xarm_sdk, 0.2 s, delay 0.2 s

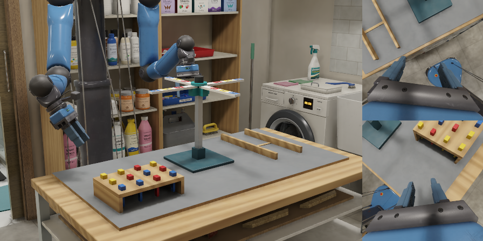R 595 -379 139, 39 42 -82, 73 -69 0, 42. L 421 197 197, 36 -16 -92, -60 -80 -9, 84. Base. Camera 2041 -990 612, -79 56 -26, 58 82 0
right.set_servo_cartesian([595.4, -378.8, 139.0, -179.8, -35.0, 46.6])
right.set_gripper_position(384)
left.set_servo_cartesian([421.0, 196.5, 197.2, -174.3, -22.5, -39.0])
left.set_gripper_position(763)
base.move(0.0, 0.0, 0.0)

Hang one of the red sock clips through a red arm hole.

right.set_servo_cartesian([596.1, -379.2, 138.6, -179.8, -35.0, 46.6])
left.set_servo_cartesian([421.8, 196.3, 196.8, -174.3, -22.4, -39.0])
base.move(12.6, -105.4, 12.2)
